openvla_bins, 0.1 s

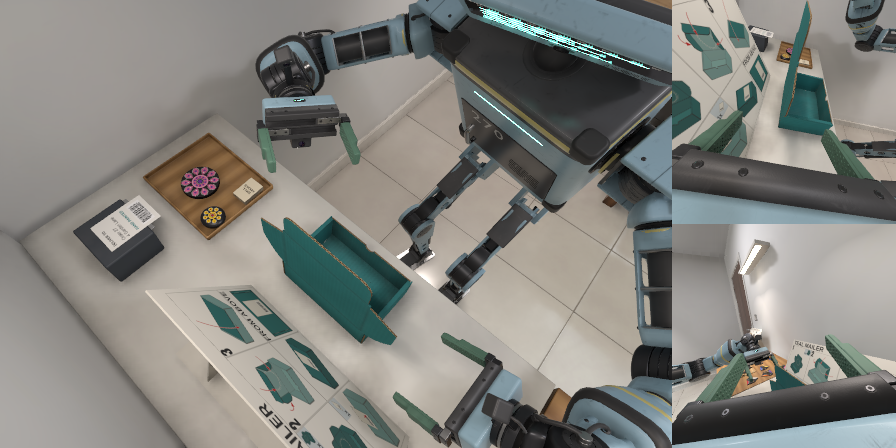R -31 -94 571, 25 75 -61, -96 13 -24, 110. L 137 221 608, -65 -29 70, 69 -61 39, 110. Base. Camera 811, 6 -50 -87

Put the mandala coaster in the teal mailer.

112 135 146 150 135 136 255 128 128 128 128 128 128 255 128 128 128
